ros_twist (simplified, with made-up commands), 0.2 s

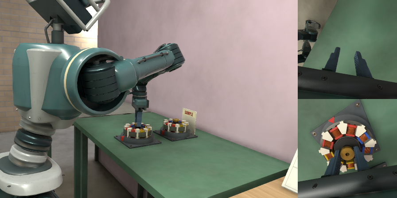R 441 77 907, -1 1 -100, 46 89 0, 31. L 417 367 951, 0 -1 -100, 97 22 0, 35. Base. Camera -286 -784 1206, 67 73 -16, 74 -67 5

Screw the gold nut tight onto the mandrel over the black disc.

right_twist: {linear: {x: 0.000, y: 0.000, z: 0.000}, angular: {x: 0.00, y: 0.00, z: 0.01}}
right_gripper: {position: 0.042}
left_twist: {linear: {x: 0.000, y: 0.000, z: 0.000}, angular: {x: 0.00, y: 0.00, z: 0.00}}
left_gripper: {position: 0.035}
cmd_vel: {linear: {x: 0.000, y: 0.000}, angular: {z: 0.00}}
